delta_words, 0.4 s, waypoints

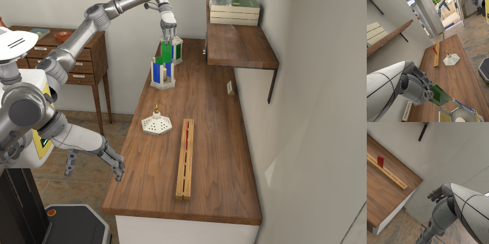R -201 524 526, 0 100 0, 100 0 4, 104, tips 9 -10 133, 25 112 135, 7 113 135, -11 113 131. L -61 534 1472, 3 100 -6, -42 6 91, 0, tips 17 -43 134, 26 -57 135, 7 -58 135, -11 -46 60. Base. Camera 1703, 2 58 82, 100 -4 0

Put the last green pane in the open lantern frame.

R near 1 tipaway 0 L right 3 down 13 away 1 tipaway 1 ccw 3t500485494i497508497m499507497r500500500 B500500500
